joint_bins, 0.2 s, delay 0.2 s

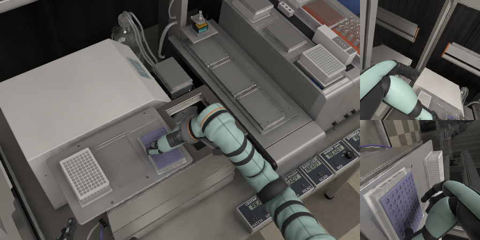R joints 55 28 -6 103 95 -114 -18, 564 -136 370, 56 -3 -83, 6 100 0, 35, tips 13 6 97, 13 72 97, 5 36 62. L joints 130 81 -39 130 -126 123 -71, 310 129 711, 56 -72 -42, -76 -65 10, 81, tips 13 10 103, 18 -89 104, 3 -89 105. Torso joints 253. Camera 105 158 1295, 44 -34 -83, -55 -83 5

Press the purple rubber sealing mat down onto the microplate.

127 127 129 129 126 128 128 109 128 128 128 128 128 128 128 128 128 128 128 128 128 128 128 128 255 128 128 128 128 128 128 128 128 128 128
